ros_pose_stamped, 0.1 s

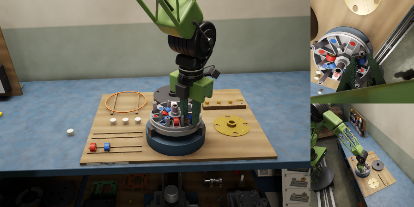R 798 -169 98, 0 0 -100, -22 -98 0, 30. Base. Camera 218 -441 538, 71 48 -51, 54 -84 -4
pose: {position: {x: 0.7977, y: -0.1691, z: 0.0980}, orientation: {x: 0.994, y: -0.109, z: 0.001, w: 0.002}}
gripper: {position: 0.0296}
base: {forward: 0.0000, left: 0.0000, turn_left: 0.000}

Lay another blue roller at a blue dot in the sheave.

pose: {position: {x: 0.7978, y: -0.1692, z: 0.0979}, orientation: {x: 0.994, y: -0.109, z: 0.001, w: 0.002}}
gripper: {position: 0.0384}
